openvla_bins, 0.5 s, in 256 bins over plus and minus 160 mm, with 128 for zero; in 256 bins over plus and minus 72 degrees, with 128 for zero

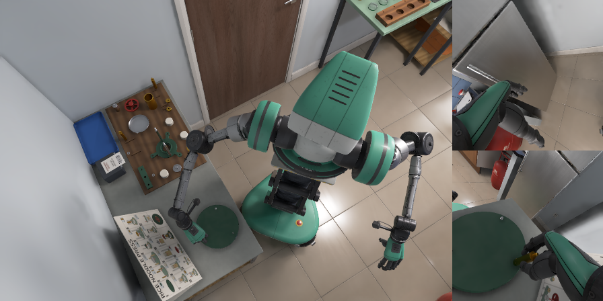R -123 405 1500, 3 37 93, 72 63 -28, 12, tips 16 36 124, 25 62 126, 6 65 125, -10 40 62, -21 40 56. L 694 460 1385, 6 38 92, 18 -91 36, 96, tips 15 12 123, 21 -106 124, 4 -106 125, -13 -107 122, -28 -104 102. Base. Camera 1609, -5 -39 -92

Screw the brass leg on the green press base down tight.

130 128 127 131 156 194 0 127 130 126 127 127 127 128 128 128 128 129 126 127 129 126 128 128 128 128 128 128 255 128 128 128 128 128 128 128 128 128 128 128 128 128 128 128 128 128 128
